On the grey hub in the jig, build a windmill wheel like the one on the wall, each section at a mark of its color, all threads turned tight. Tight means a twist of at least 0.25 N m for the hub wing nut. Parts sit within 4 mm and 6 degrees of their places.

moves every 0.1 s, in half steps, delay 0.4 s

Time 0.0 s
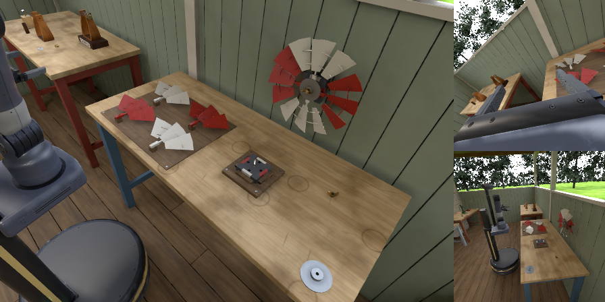C542 R332608479539512591587528459110e370548399

hold
B500497498
B501488494
B502475489
B503463484
B503453479
B503445475
B503441473
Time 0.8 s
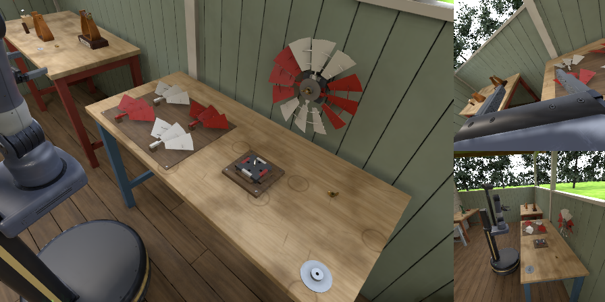C542 R337608477541512591586528458110e374548395

R500500500 B504438471
R500500500 B504437470
B504439472
B503444475
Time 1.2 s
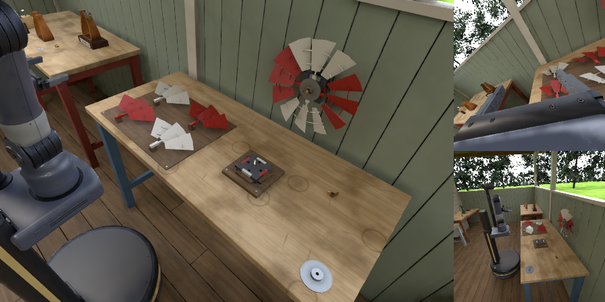C542 R364608465547512588583528452110e394548382

B503450477
B502460481
B502471487
B501483492
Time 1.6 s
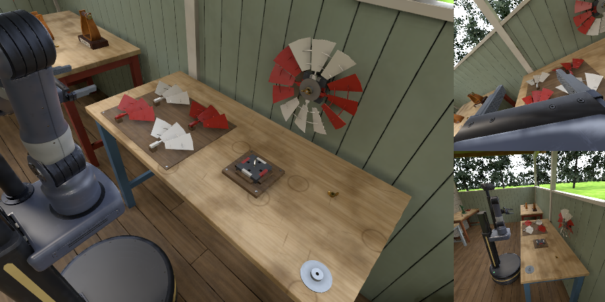C542 R393608449554512583579528445110e416548364

hold
hold
hold
hold
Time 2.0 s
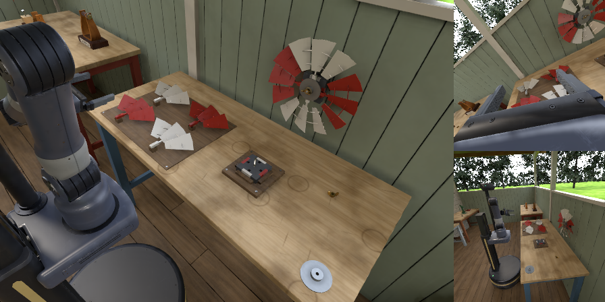C542 R408608440558512581576528442110e427548354

hold
hold
R495502511501506511460
R487504523504514522460
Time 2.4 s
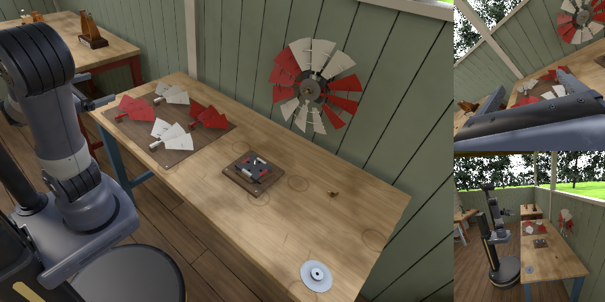C542 R407608440558512581576528441110e427548354

R478508539506524535460
R473514554509532547460
R469522566511538553460
R469528574514542557460
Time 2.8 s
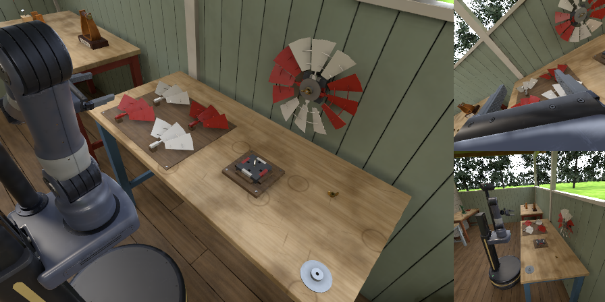C542 R406608443561516578570535438095e422547356

R471534581517544555463
R476540585519544554500
R480544586522546551500
R485546590523548549500
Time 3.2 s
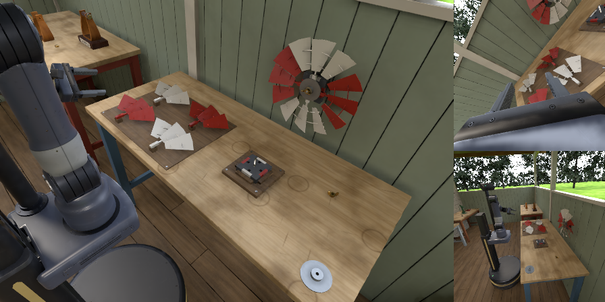C542 R399613457570536561532561427059e405544369

R490552595525548549500
R495556599525548547500
R501558599526550546500
R510560599526550544500
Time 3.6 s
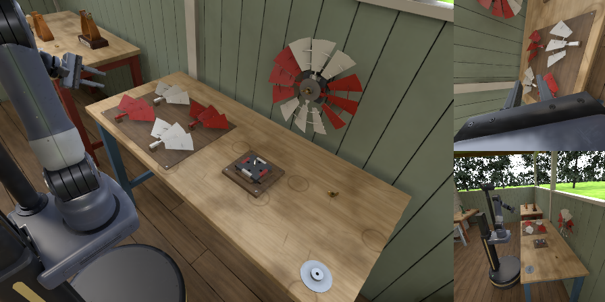C542 R394623476571556543479574436031e393547390

R516562599527550542500
R522564599527552542500
R529566599530552540500
R535566597528552538500
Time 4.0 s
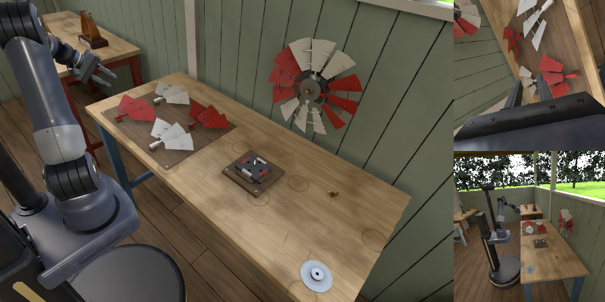C542 R394636499561573529434568468031e388556411

R543566593528554538500
R548566590526554537500
R554564583527550535500
R553558573524546530500
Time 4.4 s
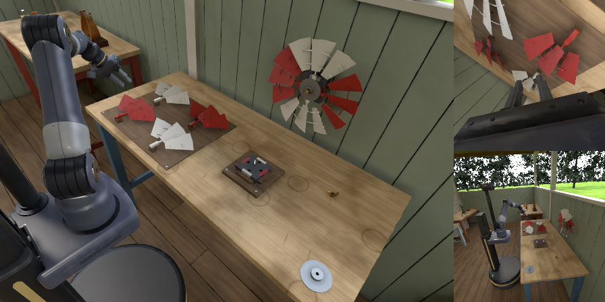C542 R400651521547585523412546512031e391570431

R548546556520540525500
R541538544516532522500
R529524530512522514500
R520514517508514509500
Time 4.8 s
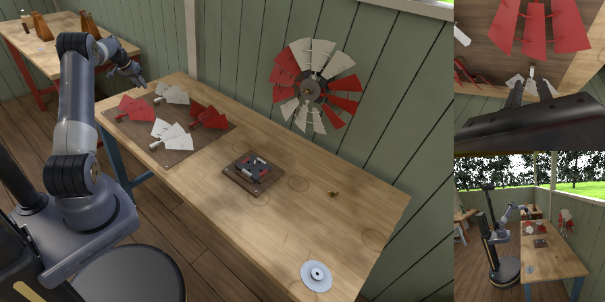C542 R412665540533591524417516553031e399585445

R510506507505506504500
hold
hold
hold
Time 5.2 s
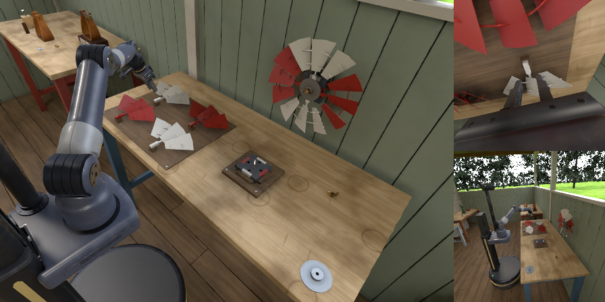C542 R418672548526593526427501569031e404594451

hold
hold
hold
R499496496
R500494494
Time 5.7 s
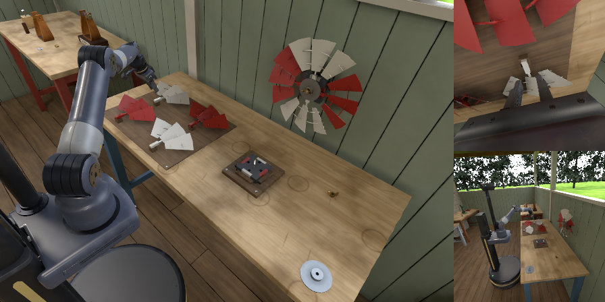C542 R419672548526593527427500569031e405594451

R499496496
hold
hold
hold
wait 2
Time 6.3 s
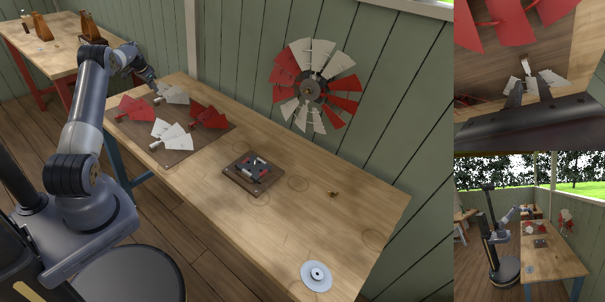C542 R419672548526593527427500569031e405593450

R508516500
R515536505500502500500
R517552507
R511554505502502501500
R506544500
R503532497
R501514498
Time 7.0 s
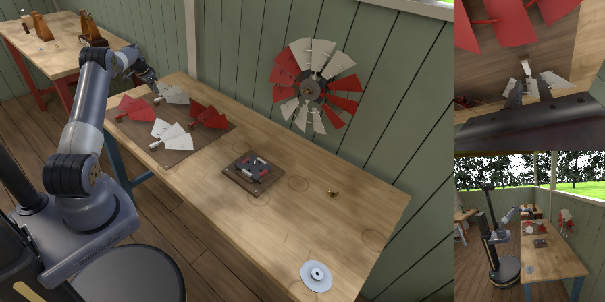C542 R421677549526593527428500569031e406598453

hold
hold
hold
hold
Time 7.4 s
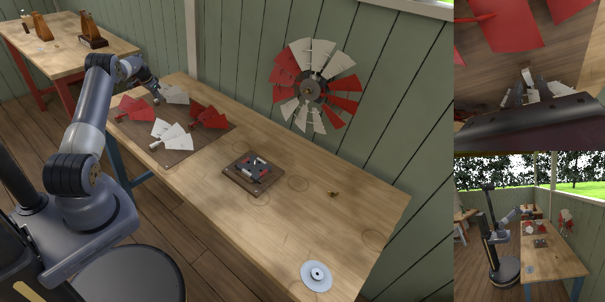C542 R422687549526593527428500570031e406602454

R501498498501500498469
hold
R499498498500500500500
hold
hold
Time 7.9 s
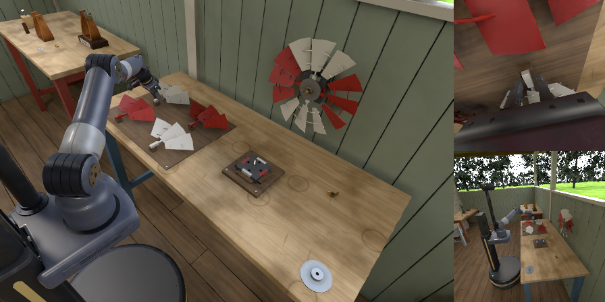C542 R422687550527592527428500570026e406602454

hold
R501488496
R501468496
R501444496
R504426495500502500500
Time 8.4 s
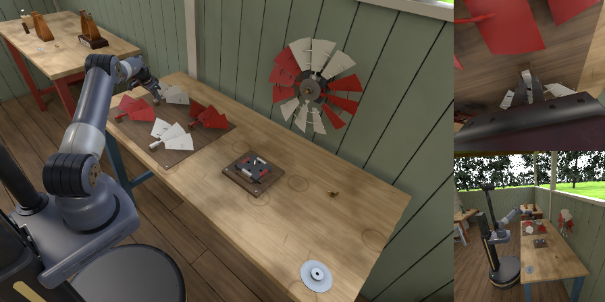C542 R422687550527592527428500570013e406602454

R517414478500510500500
R542414452500524500500
R562426427501542498500
R575454410501558498500
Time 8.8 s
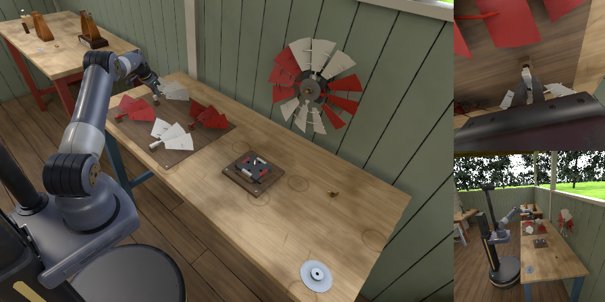C542 R422676549526593527429500570013e406597452

R582478402500568500500
R585492400500572500500
R585498398498574499500
R583500398498574499500
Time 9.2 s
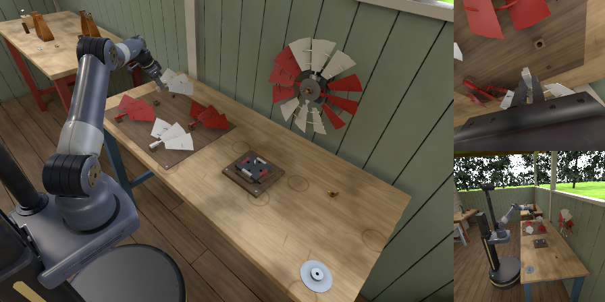C542 R435662535533592518453500588013e410582443

R581500399498574499500
R579498399500574500500
R579498399500574500500
R576498400498574499500
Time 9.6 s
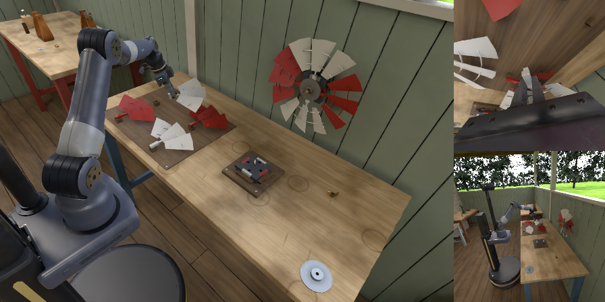C542 R453661514537593498506500600013e418575437

R576500402498574499500
R575498404499572498500
R575498404498572499500
R576498402500572500500
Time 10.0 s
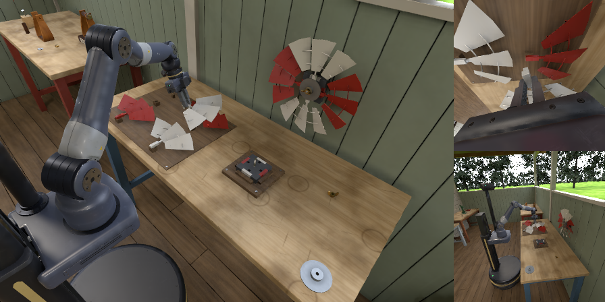C542 R471661492529593478559500581013e428572432

R575498406500572500500
R575496406498574499500
R574498408498572499500
R572500409501572498500
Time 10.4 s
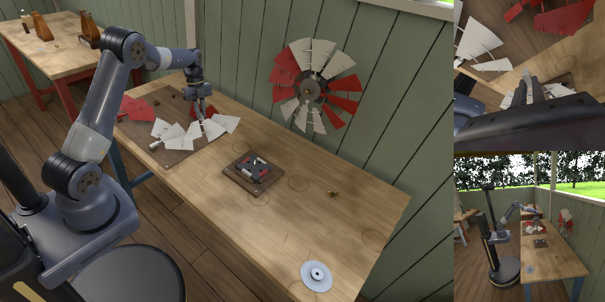C542 R488661472513593466593500538013e440572425

R574498410501572498500
R574498408498570499500
R573502411498562499500
R572506415498552499500
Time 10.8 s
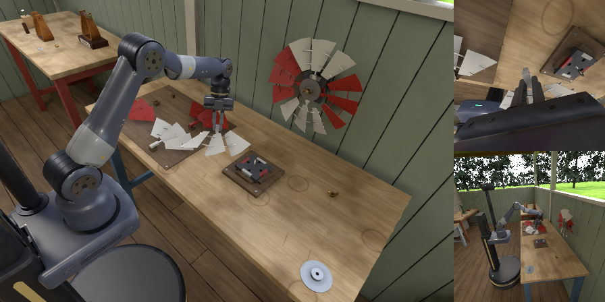C542 R504661451493593464598500482013e453574417

R564510426500536500500
R552518440500520500500
R534524458
R515526477498502499500
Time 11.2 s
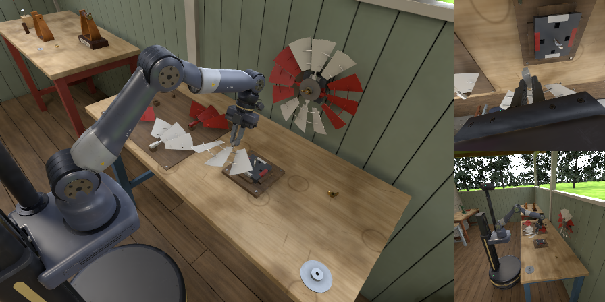C542 R521662432477593471579500438013e466579407

R504518493
hold
R498500499
hold
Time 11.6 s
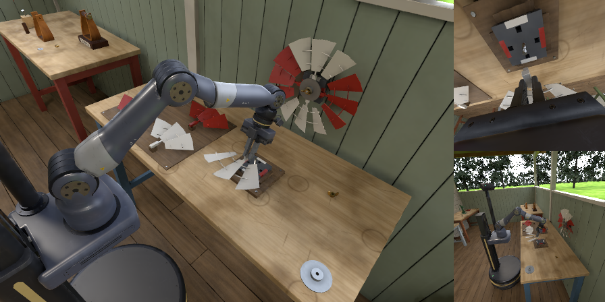C542 R529667423474593473572500431013e473584403

hold
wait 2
R496498501
hold
R498498499
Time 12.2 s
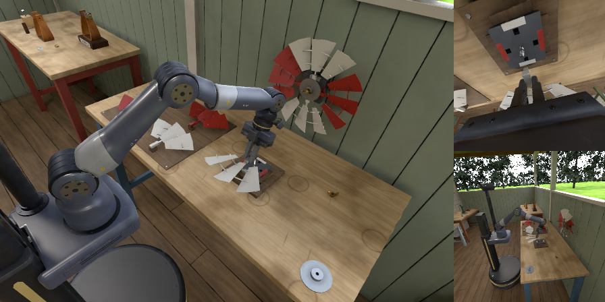C542 R529668423475593473572500431013e473584403

hold
hold
hold
hold
hold
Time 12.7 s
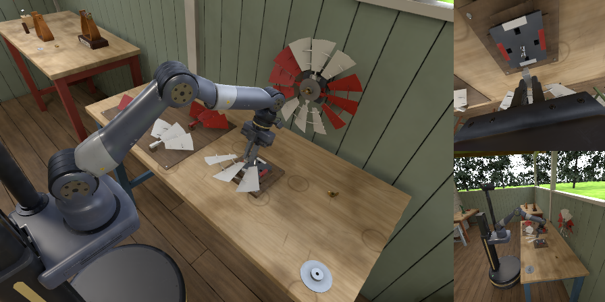C542 R529668423475593473573500431013e473584403

R498510493
R497522491500502500500
R497532491
R499532496
R499526498
R498518499
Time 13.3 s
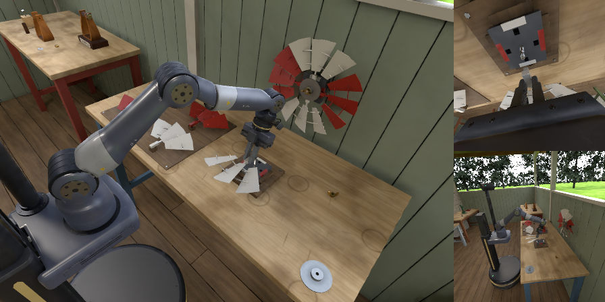C542 R529671422474593473572500431013e474585403

R498508499
hold
hold
hold
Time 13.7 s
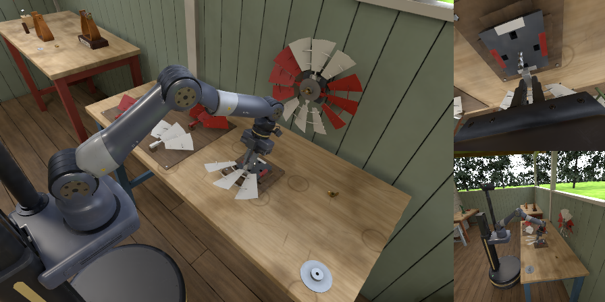C542 R529677422474593473572500431013e475587403

hold
R499500498
R498502499
R498504499
R498506499
R499508498
R499510498
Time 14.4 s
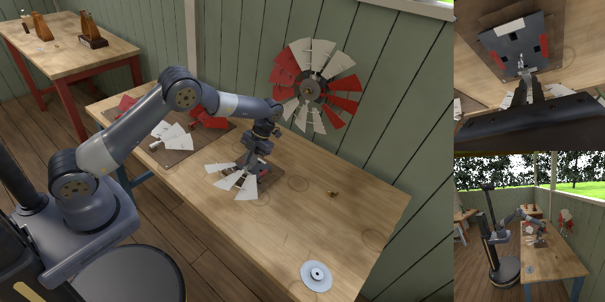C542 R529678422474593473572500431013e475588403

R498510499
R498508499
R498508499
R499508498
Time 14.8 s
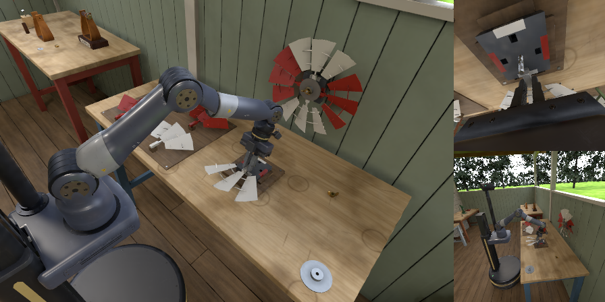C542 R529680422475593473572500431013e476589404

R499508498
R498508499501500498500
R498506499
hold
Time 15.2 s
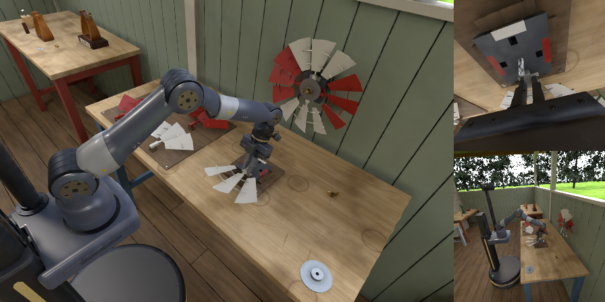C542 R529683422474593473572500431013e476590404

R500498500
R498498499
hold
hold
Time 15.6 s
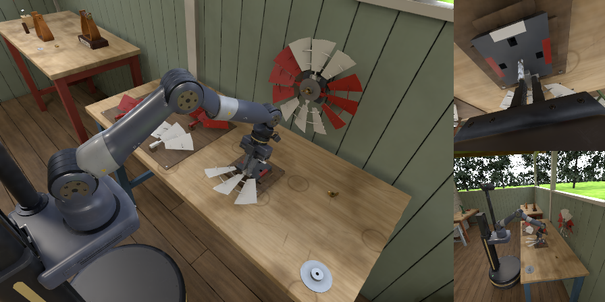C542 R529683422475593474572500431013e476590404

hold
hold
R498500499500500500518
hold
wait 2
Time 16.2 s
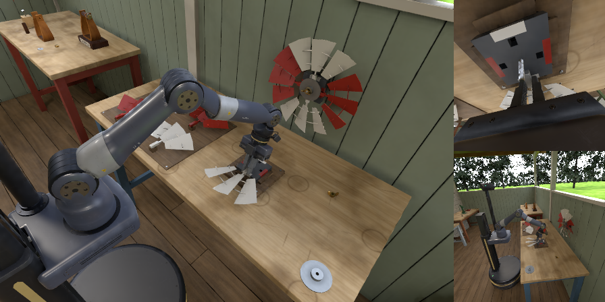C542 R529683422475593474572500431013e476589404

R499496498
R499484498
R498466499
R486444506502498501500
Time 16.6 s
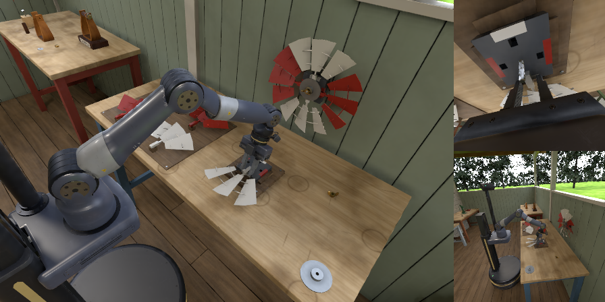C542 R529683422475593474572500431031e476590404

R470430516504494499500
R444436533511482499500
R418458550520466498500
R402478560524450497500
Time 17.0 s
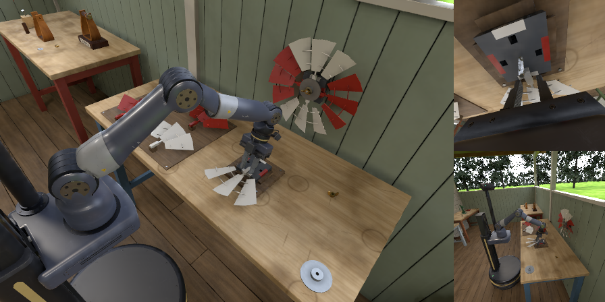C542 R529678422475593474572500431031e474586403

R397492563526438496500
R397500565528432496500
R397500563527430494500
R397500563524428491500
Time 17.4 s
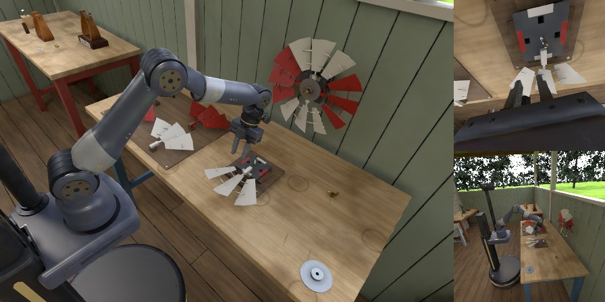C542 R515667431481596480584505446031e459570404

R400500561521428487500
R399500563519428487500
R399500565517428484500
R399500565516428482500
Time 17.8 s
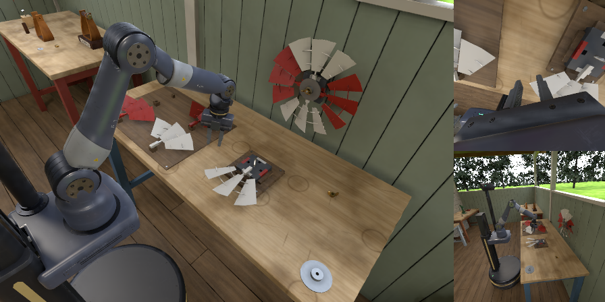C542 R492667445493599492600506497031e442559404

R399500563513428479500
R399500563509428476500
R401500564508430475500
R399500563504428474500
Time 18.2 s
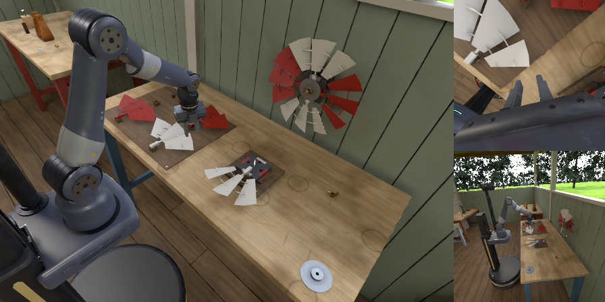C542 R470667460506600505586492550031e427554403

R401500564499430475500
R399500563494432477500
R398500561489432480500
R396500560487430481500
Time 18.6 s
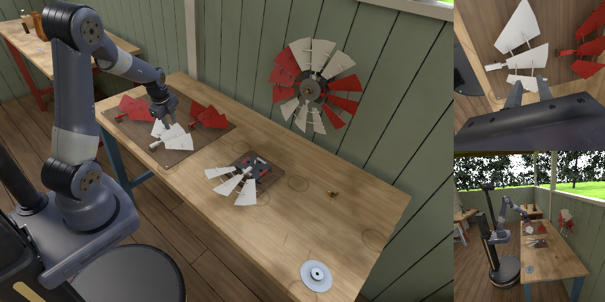C542 R447667474519597518544475587031e416552406

R398500559484430485500
R396500558484434485500
R398502559484436485500
R401508558487444488500
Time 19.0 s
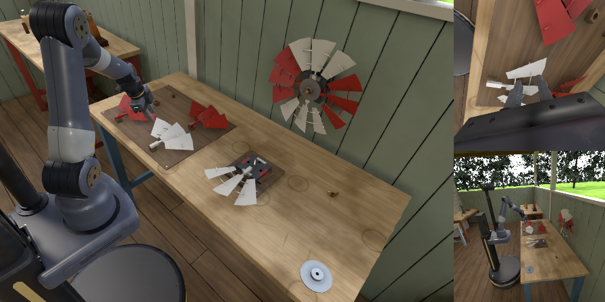C542 R424668488524594524489478597031e406555413

R408512554490458491500
R425520542494474494500
R445530531497486497500
R468530517500494500500
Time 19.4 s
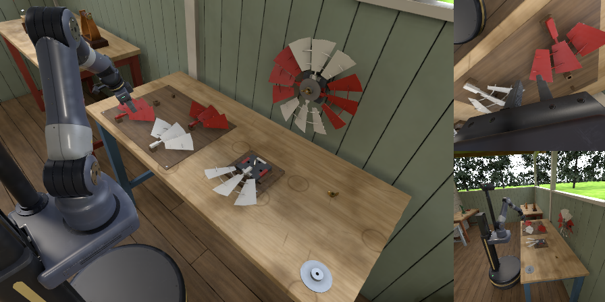C542 R401668502524594524441494581031e396562422

R488526507
R498518501
hold
hold
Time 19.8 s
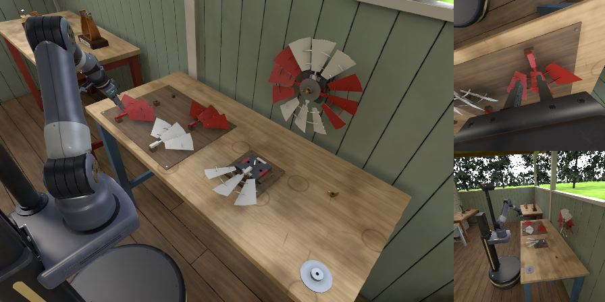C542 R386674510524594524428501569031e389569430

hold
hold
hold
R503498497
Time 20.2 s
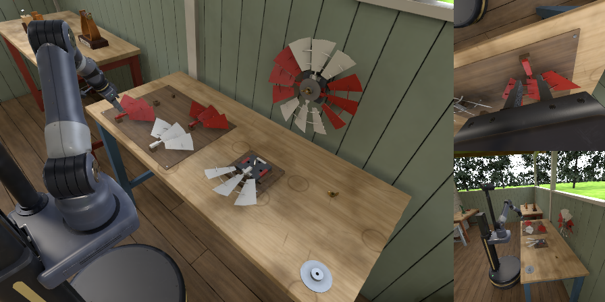C542 R385677511523594525428500569031e389570431

hold
R502498499
hold
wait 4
R499512498
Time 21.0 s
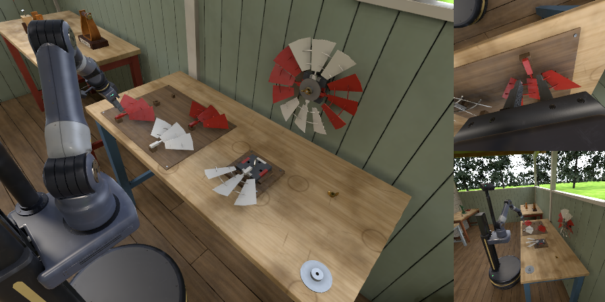C542 R385677511523594525428500569031e389570431

R498526499
R498536499
R499538498
R501530498
R501520498
R501510498
hold
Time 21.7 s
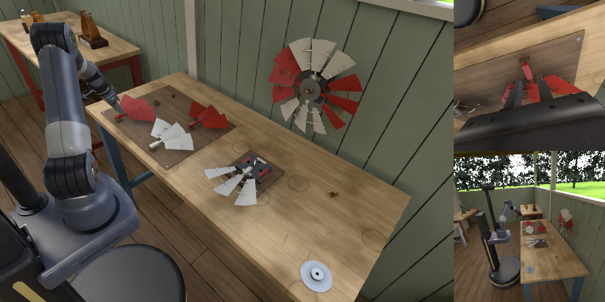C542 R384684511524594525428500569031e388574434

hold
hold
hold
R501498498500500500469
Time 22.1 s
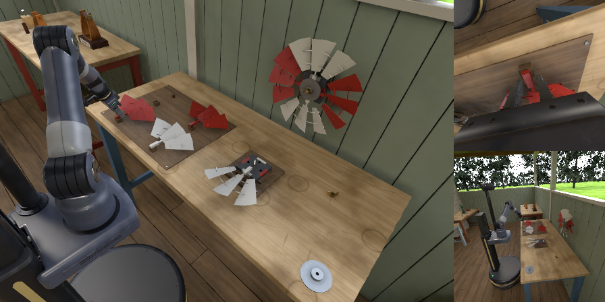C542 R384687511523594525428500569031e387575436

hold
hold
hold
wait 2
R501488498
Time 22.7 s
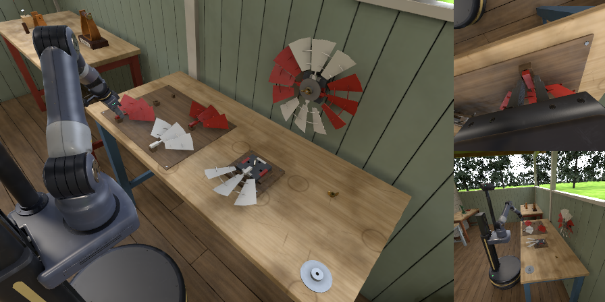C542 R384687511523594525428500569014e387575436

R501470498
R502448499
R505430497
R520420489502496499500
R545414476501488498500
